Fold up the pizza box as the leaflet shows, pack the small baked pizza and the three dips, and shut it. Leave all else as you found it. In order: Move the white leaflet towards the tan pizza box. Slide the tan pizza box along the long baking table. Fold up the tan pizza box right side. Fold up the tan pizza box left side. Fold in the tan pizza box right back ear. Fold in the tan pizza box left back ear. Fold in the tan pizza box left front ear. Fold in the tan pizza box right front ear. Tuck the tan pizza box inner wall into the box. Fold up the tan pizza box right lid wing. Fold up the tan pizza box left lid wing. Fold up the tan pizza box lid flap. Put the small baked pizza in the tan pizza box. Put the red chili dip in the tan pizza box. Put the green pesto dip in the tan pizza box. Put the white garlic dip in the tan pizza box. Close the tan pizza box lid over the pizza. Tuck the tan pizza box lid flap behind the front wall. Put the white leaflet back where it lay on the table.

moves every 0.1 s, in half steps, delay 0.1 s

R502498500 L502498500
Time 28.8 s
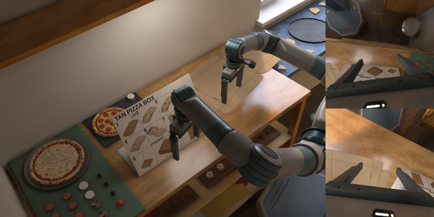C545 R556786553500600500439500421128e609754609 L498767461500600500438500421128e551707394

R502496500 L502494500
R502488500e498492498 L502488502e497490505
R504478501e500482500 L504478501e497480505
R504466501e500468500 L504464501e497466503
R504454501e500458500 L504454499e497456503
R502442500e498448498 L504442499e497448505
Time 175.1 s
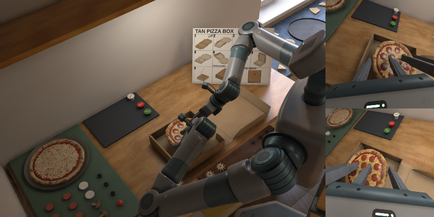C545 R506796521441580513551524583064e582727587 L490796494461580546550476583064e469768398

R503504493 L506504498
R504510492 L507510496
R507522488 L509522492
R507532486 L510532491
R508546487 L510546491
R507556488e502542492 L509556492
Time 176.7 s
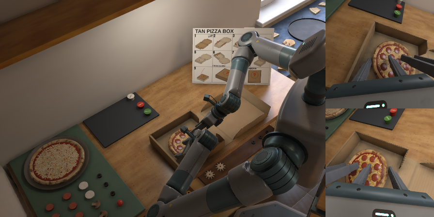C545 R508812519441580513551524583077e582738584 L491812492461579547550476583068e474776390

hold
R502498499501500502510 L501498497500500500510
hold
hold
hold
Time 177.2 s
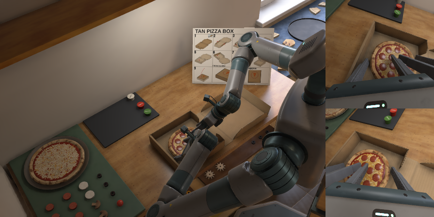C545 R508812519441580513551524583086e582739584 L491812492461580546550476583086e475776390

hold
hold
L502498499
R500498500
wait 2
R500488500 L502486499
R502472499 L502472499e488484508
R502448499 L502448499e481474518
R500428500 L500428500e476466526
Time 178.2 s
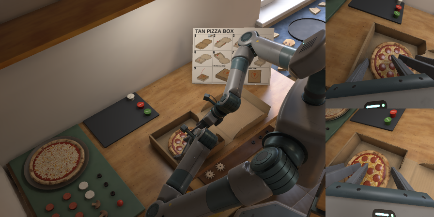C545 R507810519441579513551524583086e582738584 L491810492461580547550476583086e474775391

R497414507 L499414506e473462535
R488416515499500498496 L492414510500502500497
R461440536501496494500e502430513 L484434506498516501500
R431470556503494491496e498434511 L476460497498530504497
R407490573505490489500e492446503 L471480488494542506500
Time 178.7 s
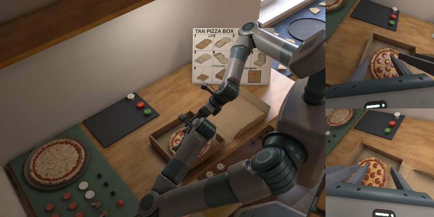C545 R504796522442580513550523583078e582727587 L490795494463580548554476581080e469768396

R396502578507490488496e484456498 L468490485496546508496
R393504582507488488500e474460491 L468494485496548508500
R394506583507490488497e467466486 L470494484494550506497
R394504583507490488500e458468480 L470494484494550506500
R393504582507490488496e453474476 L471492481496550505496
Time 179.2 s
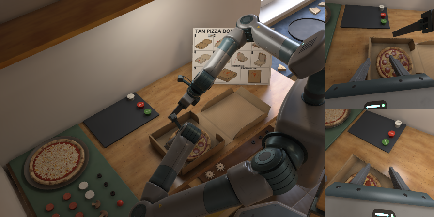C545 R484797538448585513546515588071e578717586 L484794491475580554577483561073e464757382

R393504582507488488500e443480469 L471494481497550507500
R393506582507488488496e437488463 L471494481497550507497
R394506583507488488500e433492458 L471494481496550508500
R394506583507490488497 L471494481494550506496
R394506583507490488500 L471492481494550506500
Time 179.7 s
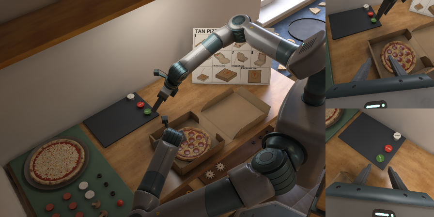C545 R462799554455589512540507591060e568713580 L477793488491581558594488532061e461747368

R398506581507490488500 L471492481494548506497
R410506570508490490500 L471494479494548506500
R428504558506492491500 L469494480496550508496
R456504535 L471494479496550508500
R479502519503498498497 L469492480496550508497
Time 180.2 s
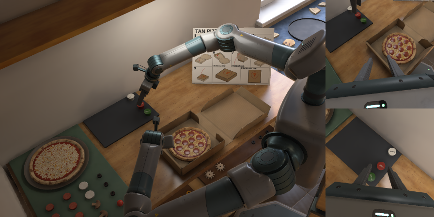C545 R443800568462591513534501594060e553716569 L471793484506583555600493499055e460738362

L472494480494550506500
L472494480494550506497e492480513
L472494480496550508500e491480518
L471494479496550508496
L468494478496550508500
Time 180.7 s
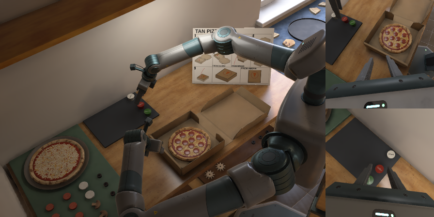C545 R441800570462592514533500594057e550717566 L465792479520586547594497466044e459734362

L470494477494550506497
L470494477494550506500
L470494477494550506496
L470494477494550509500
L468494478494548509500
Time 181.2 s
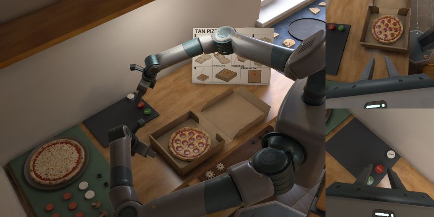C545 R441800570462592514533500594057e550717566 L458791475531588536577499436038e457731367

L472494480496542508500
L477496484496534505500
L487498487498522504500
hold
hold
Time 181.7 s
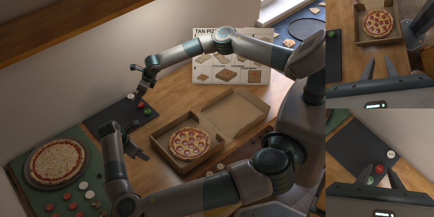C545 R441800570462592514533500594057e550717566 L453791471535590526559500419038e456730372

L502498499498502501500
hold
hold
hold
hold
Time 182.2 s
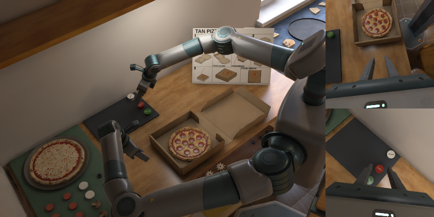C545 R441800570462592514533500594057e550717566 L453791471535591525558500419038e456730373

hold
R506496498 L504498502
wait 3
R503498501
hold
hold
R503516501
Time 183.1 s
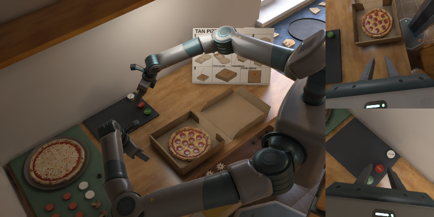C545 R442800570462592514533500594057e550717566 L453791471535591525558500419038e456730373

R503534501
R503550501
R503554501
R503550501
R503538501
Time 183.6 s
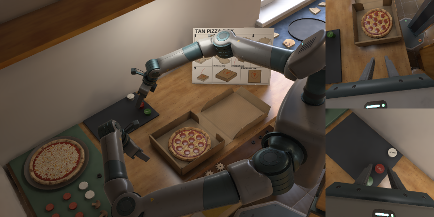C545 R441808570462592514533500594057e549721565 L453791471535591525558500419038e456730373

R503524501
hold
hold
hold
hold
R504498499500500500497
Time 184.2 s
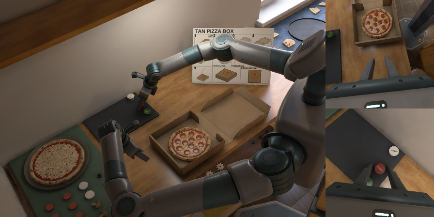C545 R441812570462592514533500594057e549725564 L453791471535591525558500419038e456730373

hold
R504498499498500501497
hold
R503498501500500500497
hold
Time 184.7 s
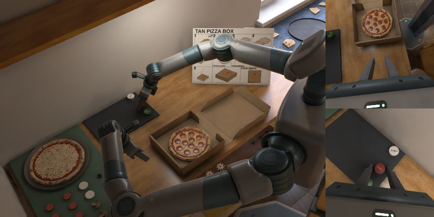C545 R441812570462592513533500594051e549725564 L453791471535591525558500419038e456730373

R503498501500500500497
hold
R503498501500500500497
hold
R504498499500500500497
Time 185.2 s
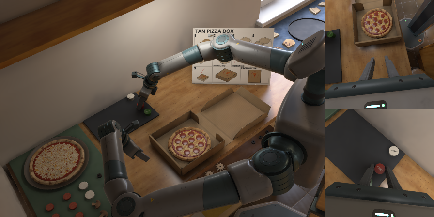C545 R441812570462592513533500594042e549725564 L453791471535591525558500419038e456730373

hold
R504496499501500502497
hold
R503496501500500500497
hold
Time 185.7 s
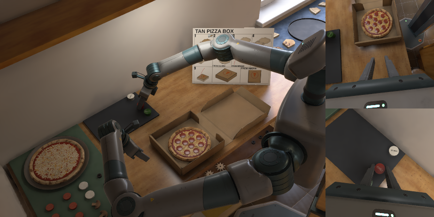C545 R442812570462591514533500594038e549725564 L453791471535591525558500419038e456730373

R502492499
R503484498
R506458494501498502500
R510422486501494502500
R521408467500484500500
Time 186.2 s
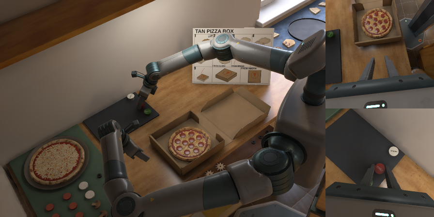C545 R441810570462592514533500594038e549724564 L453791471535591525558500419038e456730373

R534420439498470501500
R547448415499460498500
R553472399500452500500e533474531
R557486394499450498500
R558492393497450499500
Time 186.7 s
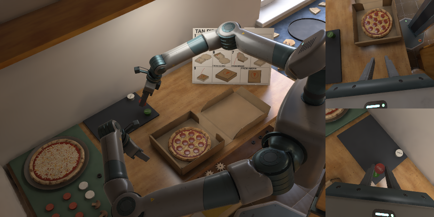C545 R447797558460591507515499599038e556714571 L453791471535591525558500419038e456730373

R559494390497448499500
R559496390497448499500
R559496390499448498500
R560496392499448498500
R562496391500448500500
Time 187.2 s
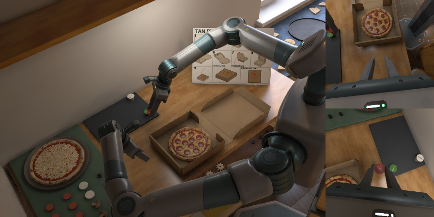C545 R458796537460591492480500598038e561713576 L453791471535591525558500419038e456730373

R562496391498448501500e501498502
R562496391498450501500e496500498 Le499500506
R561496394499450498500
R561494394499450498500
R563496393499448498500
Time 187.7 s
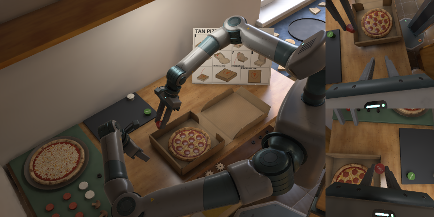C545 R470796516465591479448499585038e562712576 L453791471535591525558500419038e456730373

R561496394499448498500
R561496394499448498500
R562494395499450498500e474502479
R564494394498450501500e473504477
R564496394498450501500e465502470
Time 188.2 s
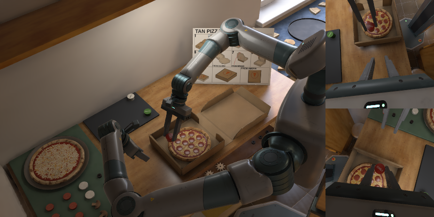C545 R481795495475592469422500562038e558713573 L453791471535591525558500419038e456729373

R563500397498448501500
R557510409499454498500
R544524429499466498500
R529530454499478498500
R518522476500488500500
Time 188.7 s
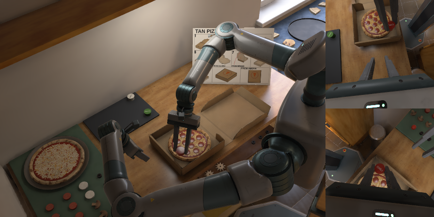C545 R492796476486591462406500535038e552714568 L453791471535591525558500419038e456730373

R509510492
hold
hold
hold
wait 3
R501498502
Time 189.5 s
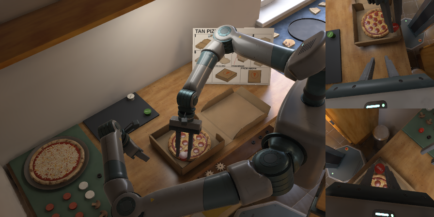C545 R494799473488591461405500530038e550716566 L453791471535591525558500419038e456730373

hold
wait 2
R503520501
R502542503
R502562503
R501566502
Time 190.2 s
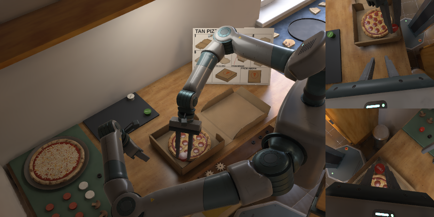C545 R494802474488591461405500530038e550718566 L453791471535591525558500419038e456730373

R503560501
R503548501
R504530499
R503516501500500500506
hold
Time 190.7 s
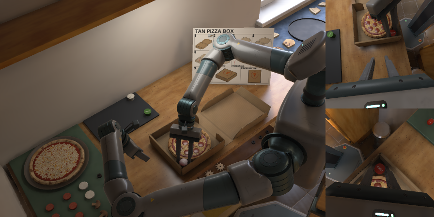C545 R494813474488591461405500530038e550726565 L453791471535591525558500419038e456730373

hold
hold
hold
hold
R502480499
R502460499
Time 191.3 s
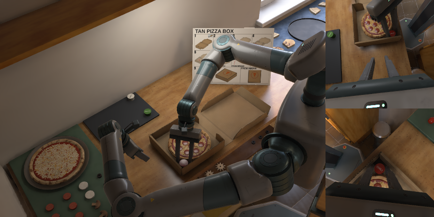C545 R494814474489591461405501530044e550727565 L453791471535591525558500419038e456730373

R502432499e500452507
R501412504501502502506
R495402521500506500500
R480406542502512499503
R464434575502522496500
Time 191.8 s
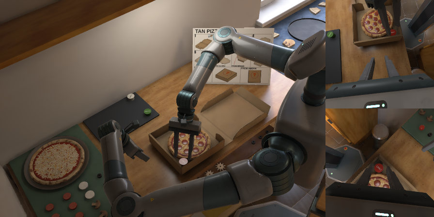C545 R493800475487592462405500532051e551718566 L453791471535591525558500419038e456730373

R452466600506530494500
R441492620507536493500
R438504626507540493500
R437508629508540494500e517496515
R436510630508542494503e511494509
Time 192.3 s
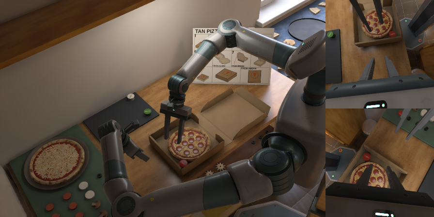C545 R482795495484593468414503551051e555712571 L453791471535591525558500419038e456730374

R436510630508540494500e505496504
R436510630508540494500
R437510632508540494500
R439510631508542494500
R439510631508542494500
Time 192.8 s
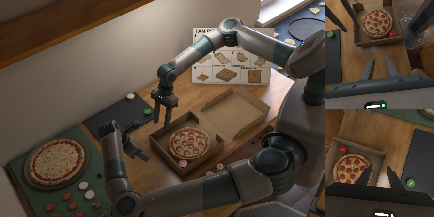C545 R469797521481596478431503573054e557712572 L453791471535591525558500419038e456729373

R437510629508542494503
R437510629508540494500
R439508628508540494500
R448506612509534496500
R458504591508528497500
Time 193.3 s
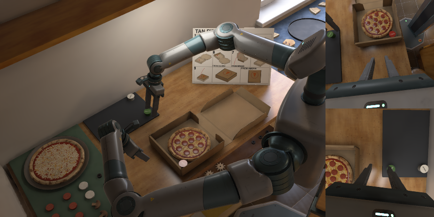C545 R456800546481597487454503589057e552714568 L453791471535591525558500419038e456729373

R474502558506518498500
hold
hold
hold
hold
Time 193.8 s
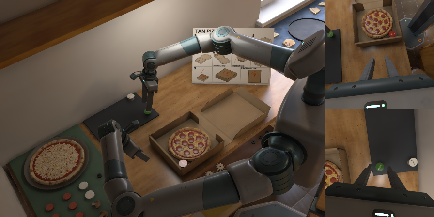C545 R451800556481598492463501593057e548716564 L453791471535591525558500419038e456729373

R503498501
R503502501
R503516501
R503534501
R504548502
R504554502
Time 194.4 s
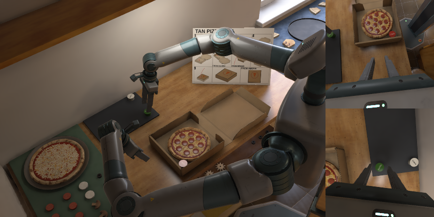C545 R451804556481598492463500593057e548717563 L453791471535591525558500419038e456729373

R504548502
R503540501
R503524501
hold
hold
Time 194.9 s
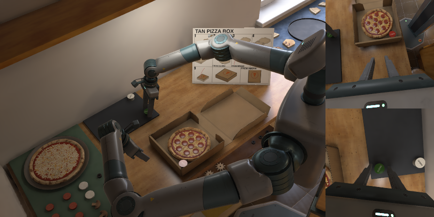C545 R451812556481598492463500593057e547723562 L453791471535591525558500419038e456729373

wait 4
R504496499
hold
hold
hold
R503498498500500500497
hold
R502498499500500500497
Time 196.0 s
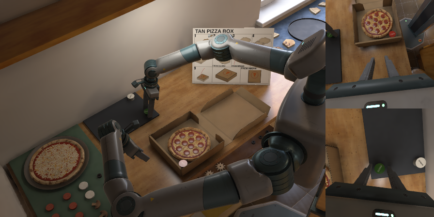C545 R451812556481598492463500593054e547723562 L453791471535591525558500419038e456729373

hold
R503498501500500500497
hold
R504496499501500502497
hold
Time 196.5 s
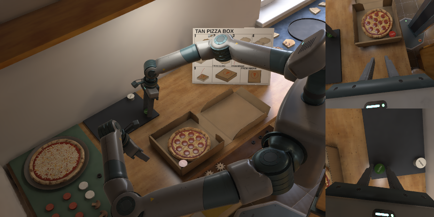C545 R451812556481598492463500593048e547723561 L453791471535591525558500419038e456729373

R504496499500500500497
hold
R503498501500500500497
hold
R503498501500500500497
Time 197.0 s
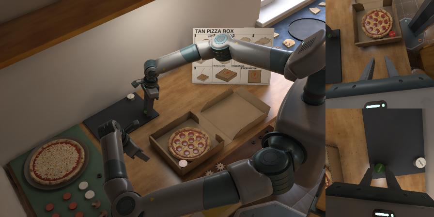C545 R451812556481598492463500593039e547723562 L453791471535591525558500419038e456729373

hold
R504496499500500500497
R504488499
R503474498
R506440491498504501500
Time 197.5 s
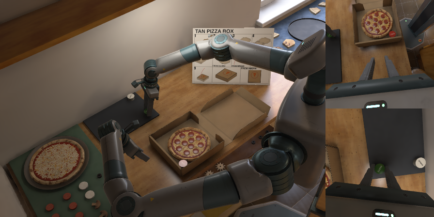C545 R451812556481598493463500593038e547723562 L453791471535591525558500419038e456729373

R512410478498508501500e508440516
R524408446500518500500
R538428414500528500500
R548458385500536500500
R553476375500542500500
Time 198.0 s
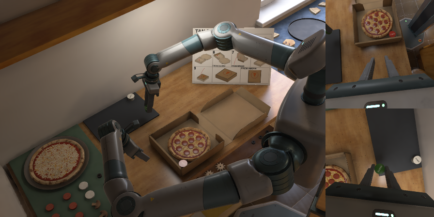C545 R455798547480598495473500596038e550712566 L453791471535591525558500419038e456729373

R554486369500544500500
R555490367499544498500
R555492367497544499500
R554498372497542499500
R543514396499534498500
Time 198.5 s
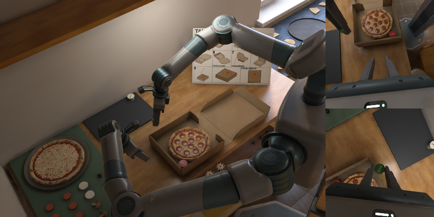C545 R465795521479598501502500600038e548702564 L453791471535591525558500419038e456729373

R533526427500524500500
R521526459500514500500e481510479
Re489504488
R506506494
hold
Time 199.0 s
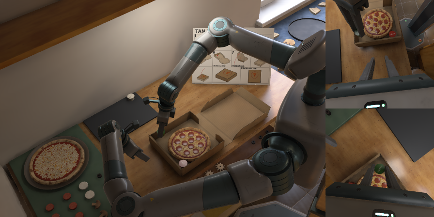C545 R470799510479598504516500599038e544701559 L453791471535591525558500419038e456729374

R503500501499500498500
R503498501
hold
hold
R503520498
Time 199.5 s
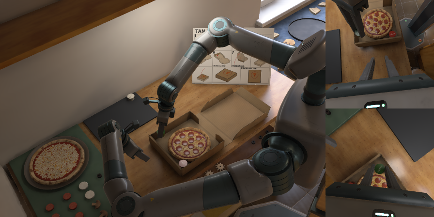C545 R470800510480598503516500599038e543701558 L453791471535591525558500419038e456729373

R505542497
R505562497
R503566498
R503560498
R502548499
